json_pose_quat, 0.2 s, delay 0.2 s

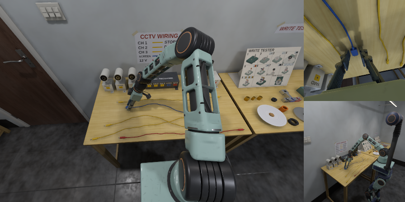R 524 254 25, 0 43 -90, -100 0 0, 33. Base. Camera -5 129 738, 62 -4 -79, -7 -100 0
{"arm": {"position": [0.524, 0.254, 0.025], "rotation": [0.155, -0.690, 0.690, 0.155], "gripper": 0.033}, "base": [0.000, 0.000, 0.000]}

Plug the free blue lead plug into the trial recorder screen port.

{"arm": {"position": [0.524, 0.254, 0.023], "rotation": [0.156, -0.690, 0.690, 0.154], "gripper": 0.023}}
